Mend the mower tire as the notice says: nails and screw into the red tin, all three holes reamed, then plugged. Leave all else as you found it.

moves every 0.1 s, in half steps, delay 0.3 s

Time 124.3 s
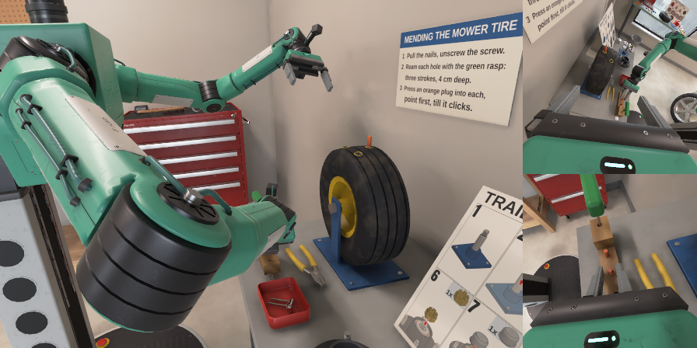C519 R498610429491571570599500513023e477535309 L537515489514559420408477467110e450524559

hold
hold
hold
R498492502
R498472500
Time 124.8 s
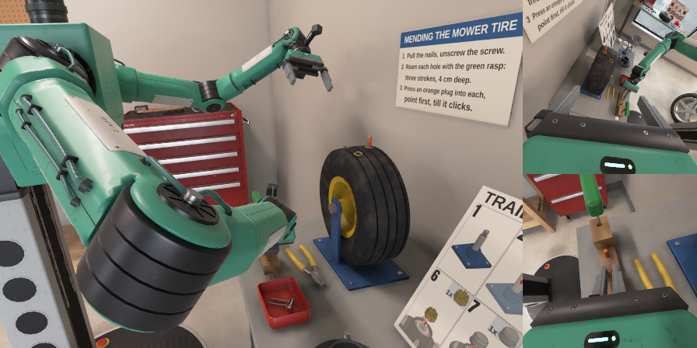C519 R498610429490571570599500513007e477535309 L537515489514559420408477467110e450524559

R498452500
R498442494
R499438488500504500500
R504430474500510500500
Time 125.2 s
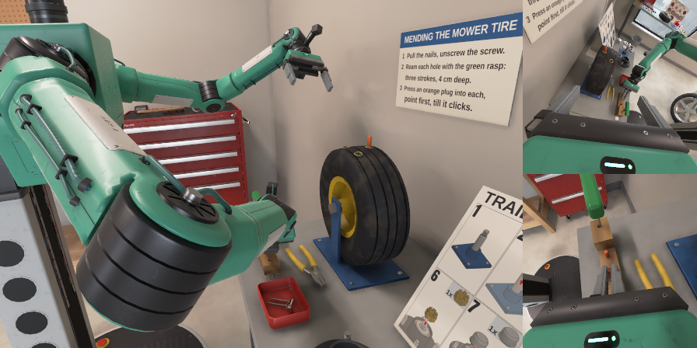C519 R498608429490571570599500513006e477534308 L537515489514559420408477467110e450524559

R506424462500514500500
R511412459500516500500
R516400463500518500500
R523394479500520500500e481450477
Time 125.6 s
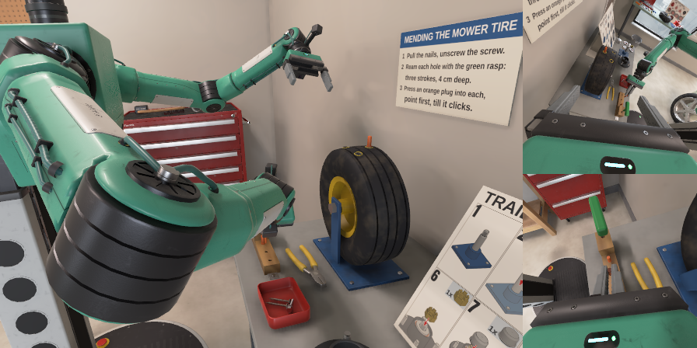C519 R499595426493571570600500510006e474527303 L537515489514559420408477467110e450524559

R528390498500520500500
R533392512500518500500
R535394518500518500500
R535394522500520500500
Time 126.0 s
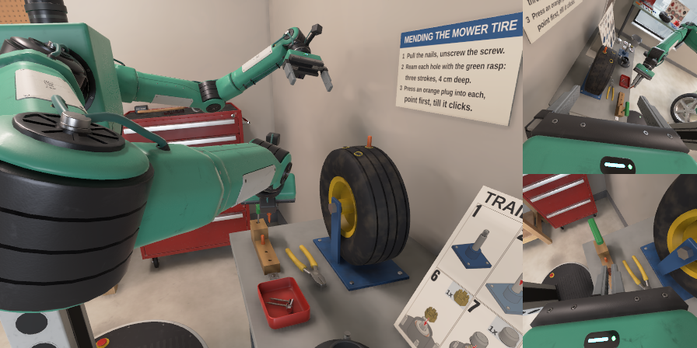C519 R502575419503571571600500496006e467516296 L537515488514559420408477467110e450524559

R535396522500520500500
R539396522500520500500
R547402523500520500500
R567414526500522500500e552484541
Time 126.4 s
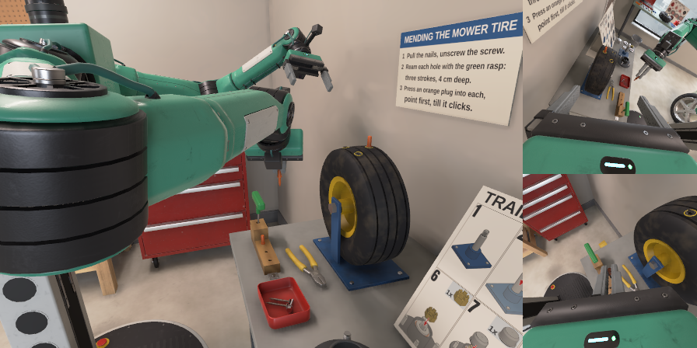C519 R510554421512571569598500483006e470512297 L537515489514559420408477467110e450524559

R584434527500524500500e555484547
R598460528500524498500
R605484526500522498500
R599504522500520498500
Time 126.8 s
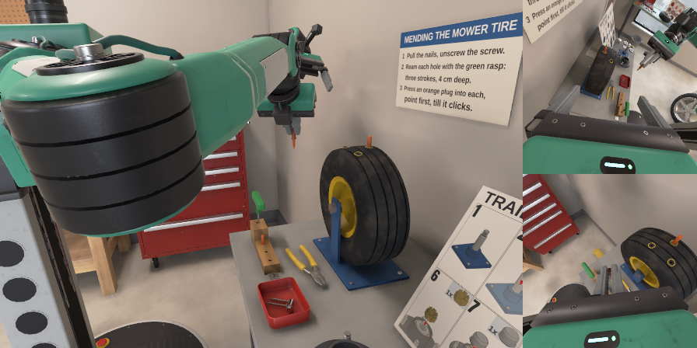C519 R521534426522571567595501468006e478509303 L537515489514559420408477467110e450524559

R585516519500518498500
R551532511500514498500
R522538505500510500500
R504528500500506500500
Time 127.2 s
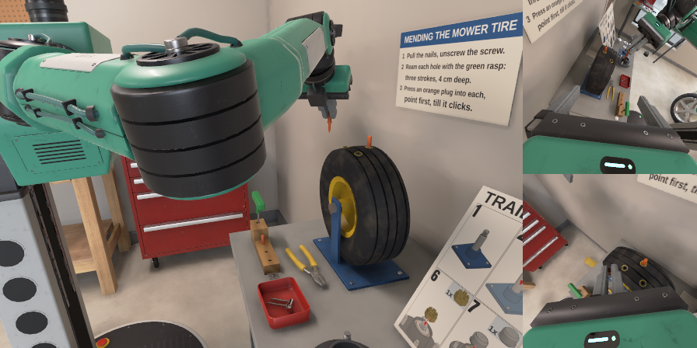C519 R542529431532571563589501454006e488508313 L537515489514559420408477467110e450524559

hold
hold
hold
hold
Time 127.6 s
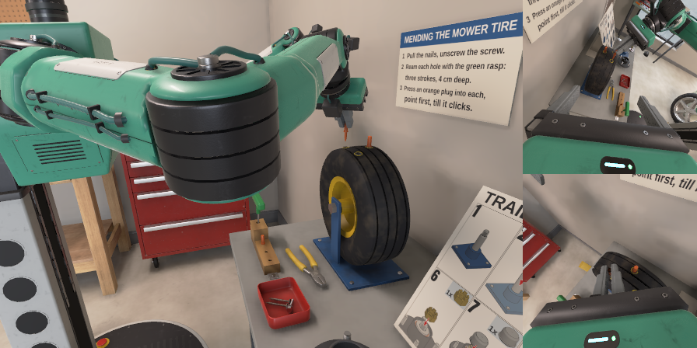C519 R549535433537571560585501447006e491511316 L537515489514559420408477467110e450524559

R498504502
R498508502
R498510502
R498508500
R498510500e502500502
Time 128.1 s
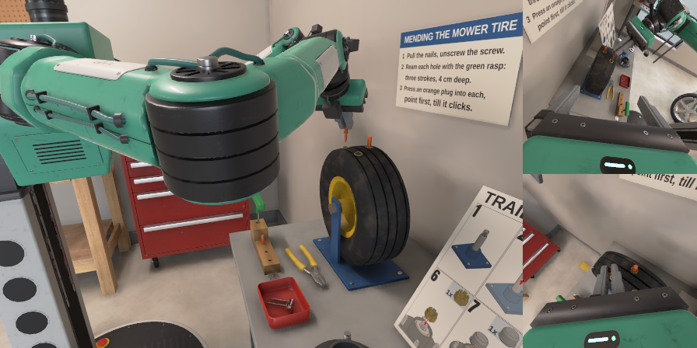C519 R549536432537571560585500447006e491511316 L537515489514559420408477467110e450524559

R496510500e502500502
R496510502e502504502
R498510502e502504502
R498510502
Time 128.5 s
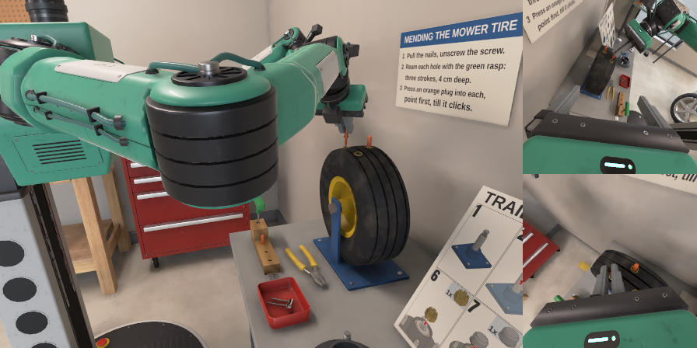C519 R550539432537571560585500447007e490512316 L537515489514559420408477467110e450524559

R498512502
R498516502
R498518502
R498516502
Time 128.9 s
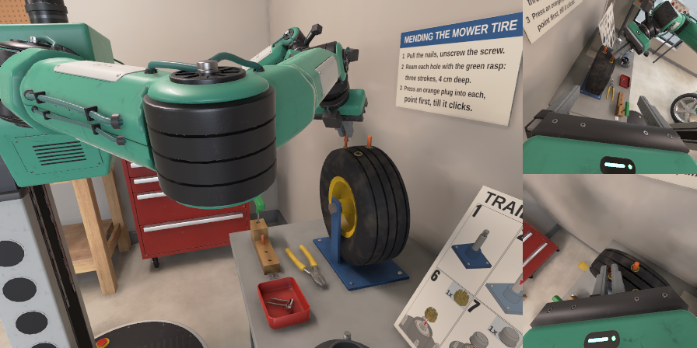C519 R549540432538571560585500447007e490512315 L537515489514559420408477467110e450524559

R498518502
R498522504
R498526504
R498530504
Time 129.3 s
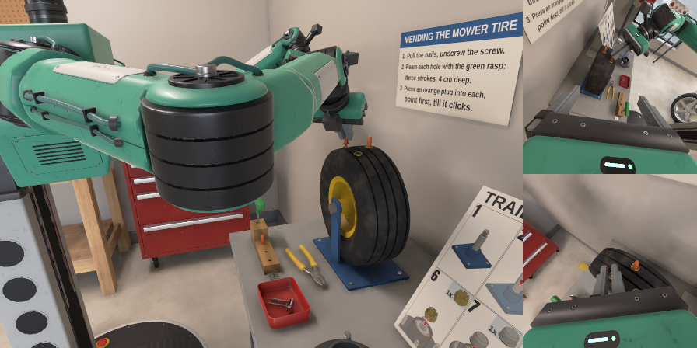C519 R549542432538570560585500447007e490513315 L537515489514559420408477467110e450524559

R498534504
R498534504
R498532504
R498538504
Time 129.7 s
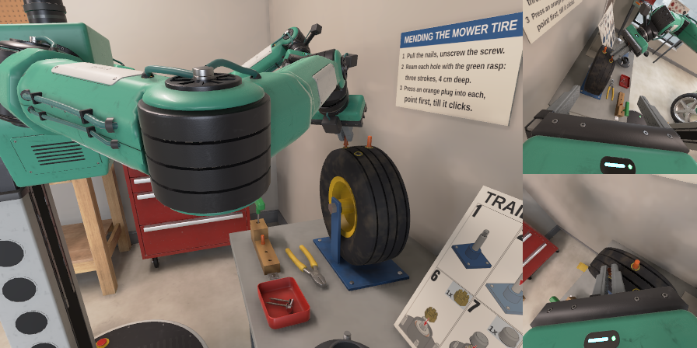C519 R549543432539569561585500447007e489514315 L537515489514559420408478467110e451524559

R498542504
R502500500500500500500
hold
hold
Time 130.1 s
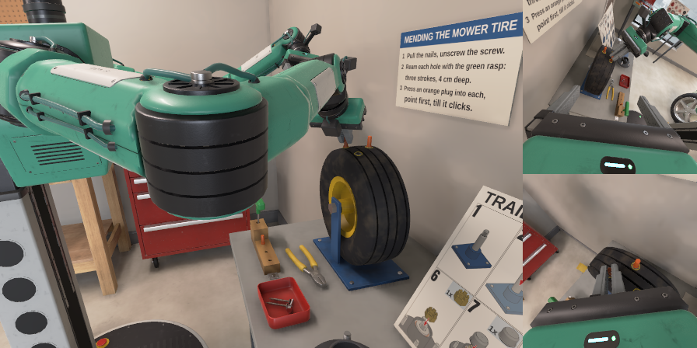C519 R549544432539568561585499447008e489514315 L537515489514559420408478467110e451524559

hold
hold
hold
R500500502
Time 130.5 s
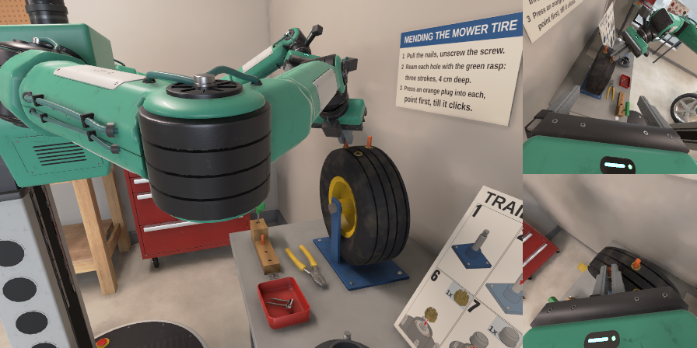C519 R549544432539568562585500447007e489514314 L537515489514559420408477467110e451525559

R500504502
hold
hold
R498498502
hold
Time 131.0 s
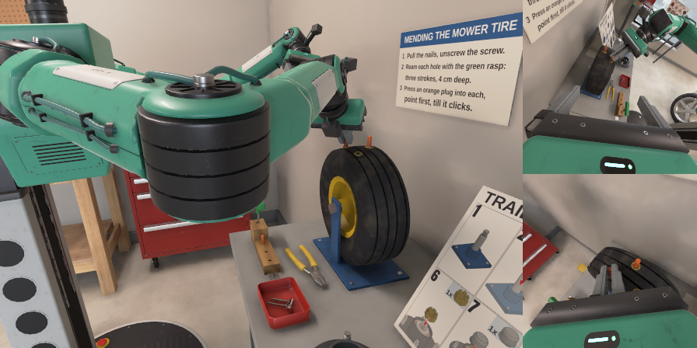C519 R549544432539568562585499447007e489514314 L537515489514559420408477467110e450524559

hold
hold
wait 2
R496498502
hold
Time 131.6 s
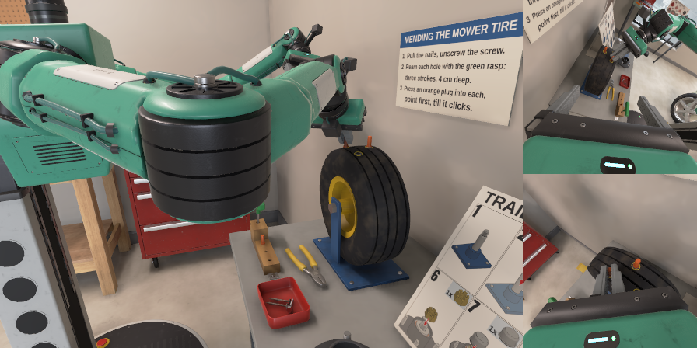C519 R549544432539568562585499447007e489514314 L537515489514559420408477467110e450524559

R496498502500500500519
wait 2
R498498500
R498492498500498500500
R495470492500494500500
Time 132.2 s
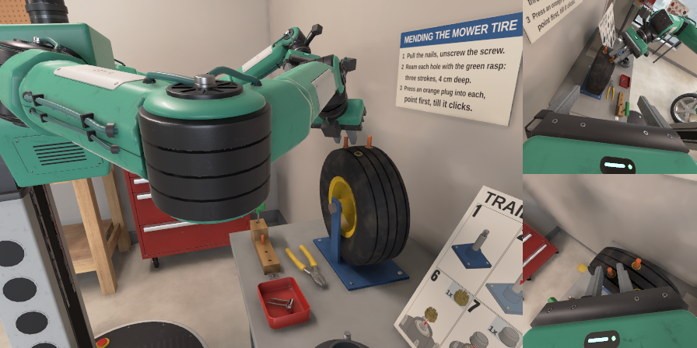C519 R549544432539568562585499447026e489515314 L537515489514559420408477467110e450524559

R483450483498488500500
R460450465498482500500
R435468448500480500500
R420494439500478498500
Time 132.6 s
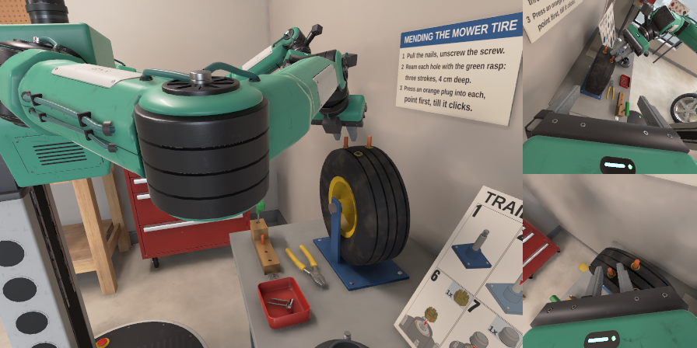C519 R549541431538568563586499449026e488514314 L537515489514559420408477467110e450524559

R412520438500478498500
R409540448500476500500
R410554464500476500500
R417570487498476500500
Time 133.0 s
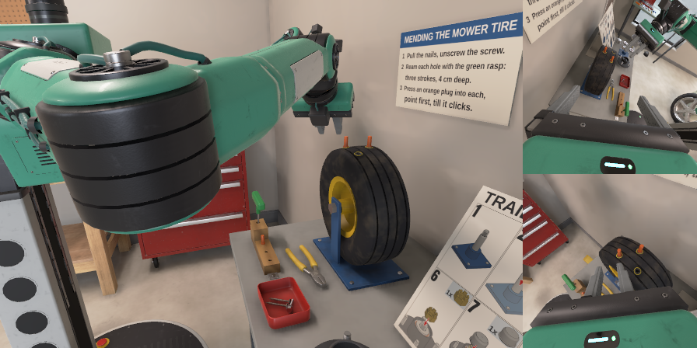C519 R536536421529569567593498462026e479510304 L537515489514559420408477467110e450524559

R424582505498476500500
R434588526500476500500e508518506
R442590536500478500500
R447588543500480500500
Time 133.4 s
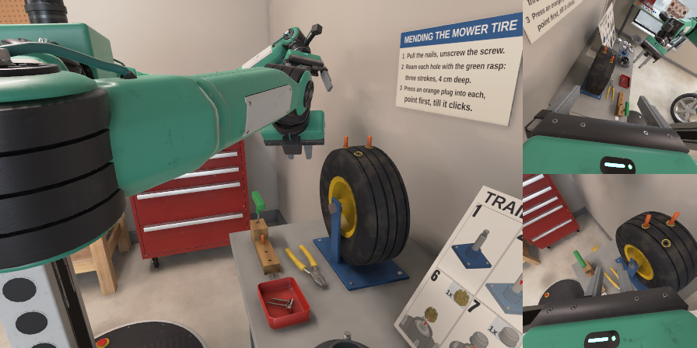C519 R518549415517569570598498478026e466510294 L537515489514559420408477467110e450524559

R449590543498480500500
R453592543498480500500
R457592539500480500500
R466592530500482500500
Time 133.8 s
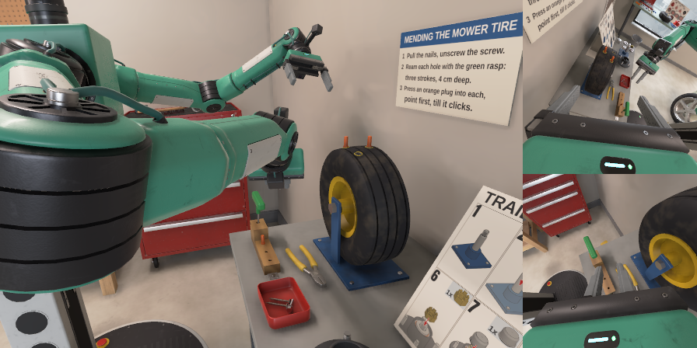C519 R507568422506569572600498494026e468515296 L537515489514559420408477467110e451525559

R477584519500484500500
R487570509500486500500
R496550506500490498500e513520519
R498526502
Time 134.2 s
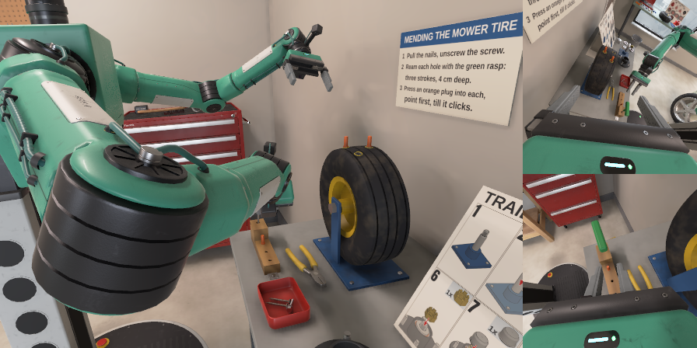C519 R499587429496569572600498508026e474525303 L537515489514559420408477467110e451525559

hold
R498498500498500500500
hold
hold
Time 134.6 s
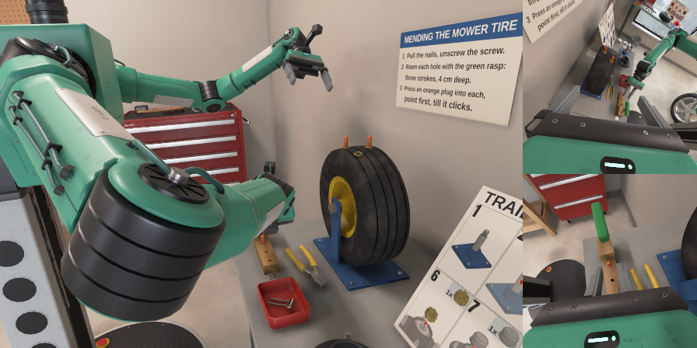C519 R498597430492569572599497514026e476530306 L537515489514559420408477467110e450524559

R493518512498500502497
R489536523
R488548531498502504500
R488548531498502504500
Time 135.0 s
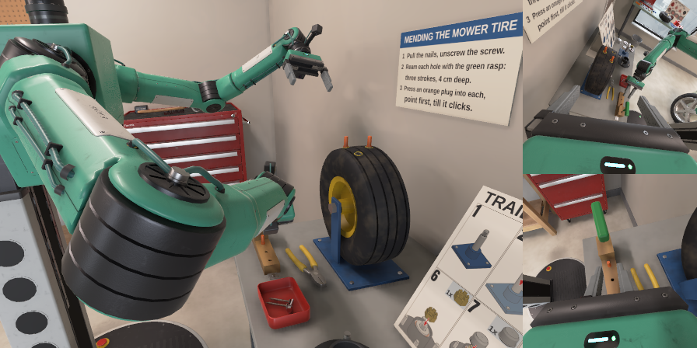C519 R498597430492570571599497514026e476529306 L537515489514559420408477467110e450524559

R490540529
R493530524
R495516514
hold
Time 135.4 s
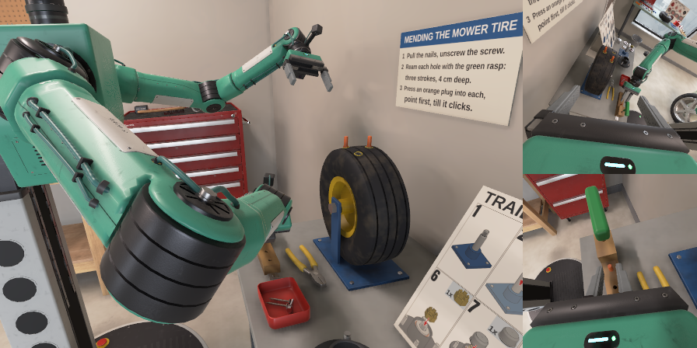C519 R496607436490570570599500513023e479536312 L537515489514559420408477467110e450524559

hold
hold
R498498500500500500477
hold
hold
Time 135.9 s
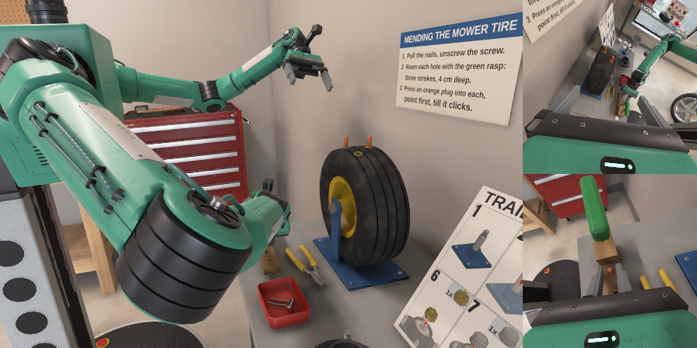C519 R496610439490570570599500513023e481539315 L537515489514559420408477467110e450524559

hold
R498484502
R498462502
R498444498
